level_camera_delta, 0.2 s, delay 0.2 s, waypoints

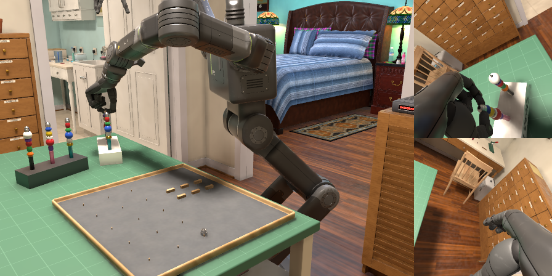R -382 -55 1680, 0 100 0, -97 0 -26, 96, tips 15 -12 123, 21 106 124, 4 106 125, -13 107 122, -28 104 102. L -335 282 1259, 0 100 -1, 84 -1 -55, 2, tips 18 -34 106, 19 -57 108, 7 -45 63, -10 -42 56, -22 -42 51. Base. Camera 423, 0 28 96, 100 1 0

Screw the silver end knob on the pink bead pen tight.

R500500499500500500500 L498499501501564500498t500495498i501505498m500500500r500500500l500500500 B500500500
